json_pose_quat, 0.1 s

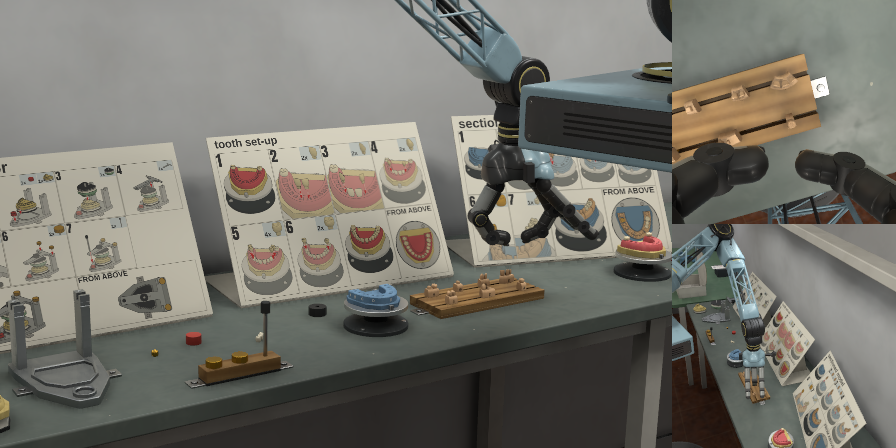R 434 -150 103, 0 -8 -100, -55 -83 7, 19, tips 0 -24 157, 30 123 159, 0 18 159, -30 123 159. Camera -631 1381 600, 68 -69 -25, -71 -70 1
{"arm": {"position": [0.434, -0.150, 0.103], "rotation": [0.039, 0.957, -0.286, 0.010], "gripper": 0.019, "thumb": [0.000, -0.024, 0.157], "index": [0.030, 0.123, 0.159], "middle": [0.000, 0.018, 0.159], "ring": [-0.030, 0.123, 0.159]}}

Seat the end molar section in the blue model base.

{"arm": {"position": [0.431, -0.155, 0.095], "rotation": [0.022, 0.974, -0.227, 0.003], "gripper": 0.018, "thumb": [0.000, -0.022, 0.158], "index": [0.030, 0.125, 0.156], "middle": [0.000, 0.020, 0.160], "ring": [-0.030, 0.125, 0.156]}}
